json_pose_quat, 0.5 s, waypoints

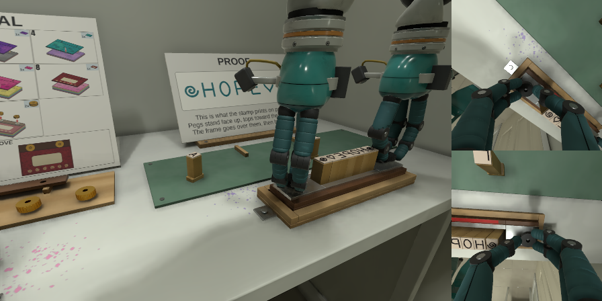R 381 -423 850, -1 -2 -100, 12 -99 1, 15, tips 0 -16 145, 12 15 146, -12 16 146. L 383 -229 850, 0 0 -100, 62 -78 0, 16, tips 0 17 145, 12 -16 146, -12 -15 146. Base. Camera 185 -39 990, 84 -39 -38, -42 -91 0
{"right": {"position": [0.381, -0.423, 0.850], "rotation": [0.007, 0.998, 0.058, -0.006], "gripper": 0.015, "thumb": [0.000, -0.016, 0.145], "index": [0.012, 0.015, 0.146], "middle": [-0.012, 0.016, 0.146]}, "left": {"position": [0.383, -0.229, 0.850], "rotation": [0.001, -0.944, -0.330, 0.000], "gripper": 0.016, "thumb": [0.000, 0.017, 0.145], "index": [0.012, -0.016, 0.146], "middle": [-0.012, -0.015, 0.146]}, "base": [0.000, 0.000, 0.000]}

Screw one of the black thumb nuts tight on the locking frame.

{"right": {"position": [0.383, -0.423, 0.849], "rotation": [0.003, 0.863, -0.505, -0.010], "gripper": 0.000, "thumb": [0.000, -0.009, 0.142], "index": [0.012, 0.010, 0.144], "middle": [-0.012, 0.009, 0.144]}, "left": {"position": [0.382, -0.229, 0.850], "rotation": [0.000, -0.969, 0.246, 0.000], "gripper": 0.002, "thumb": [0.000, 0.014, 0.144], "index": [0.012, -0.014, 0.145], "middle": [-0.012, -0.014, 0.146]}}
